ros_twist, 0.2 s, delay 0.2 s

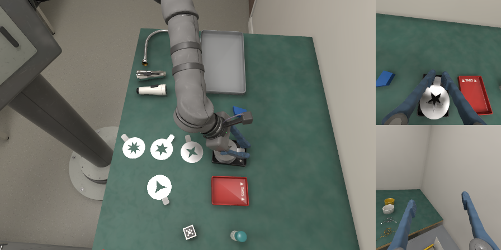R 396 -538 440, 98 -17 -7, -13 -90 41, 124. L 756 175 58, 62 21 -75, 32 -95 0, 16. Camera 714 -104 716, -21 37 -91, 87 49 0

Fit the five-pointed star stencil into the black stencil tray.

right_twist: {linear: {x: 0.000, y: 0.000, z: 0.000}, angular: {x: 0.00, y: 0.00, z: 0.00}}
right_gripper: {position: 0.124}
left_twist: {linear: {x: 0.000, y: 0.000, z: 0.000}, angular: {x: -0.01, y: 0.02, z: 0.01}}
left_gripper: {position: 0.011}
